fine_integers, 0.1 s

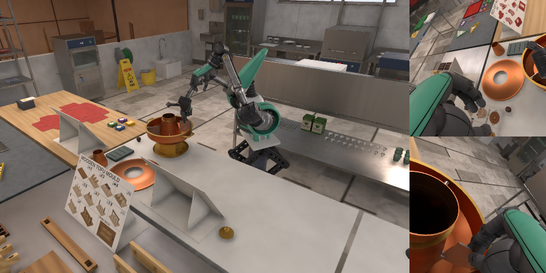R 479 -85 211, -3 -9 -100, -16 -98 10, 0, tips 14 40 124, 23 52 125, 6 53 125, -10 43 56, -22 42 51. L 425 213 528, 0 -1 -100, -99 16 0, 24, tips 15 -27 125, 24 -66 125, 6 -66 125, -10 -40 66, -22 -39 60. Base. Camera 675 1522 981, -18 -86 -48, -98 21 0
47910,-8470,21097,30371,-2405,-277,0,1441,4017,12376,2309,5174,12515,567,5320,12538,-997,4321,5570,-2174,4164,5068,42511,21260,52764,20321,-23903,70,2421,1486,-2709,12476,2378,-6626,12487,607,-6635,12494,-986,-4020,6605,-2158,-3866,5994,0,0,0

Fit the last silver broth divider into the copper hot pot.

47935,-8462,19060,30373,-2405,-285,0,1590,5728,11742,2106,4181,12119,530,4530,12160,-1009,4348,5549,-2135,4164,5069,42545,21243,52752,20321,-23901,65,2385,1484,-2717,12477,2421,-6658,12475,624,-6628,12475,-988,-4010,6571,-2137,-3863,6002,0,26,-2
